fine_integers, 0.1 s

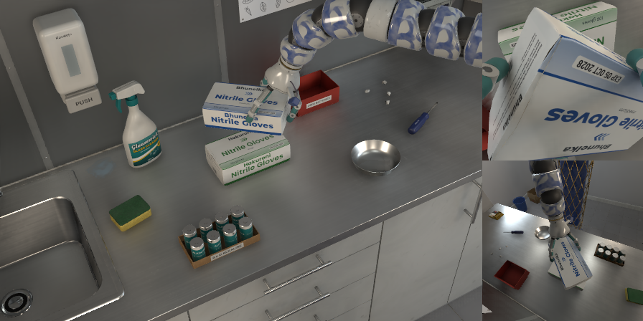R 895 348 205, 26 28 -92, 61 69 38, 125, tips 0 -63 149, 66 34 149, -66 34 148. Camera -220 913 1184, 67 -29 -68, -45 -89 -7
89484,34780,20473,10502,27526,5468,12519,0,-6345,14928,6551,3392,14868,-6626,3418,14834

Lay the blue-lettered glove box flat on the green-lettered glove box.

89534,34810,19949,10473,27484,5569,11061,0,-5644,14955,4216,2937,15260,-4349,2951,15232
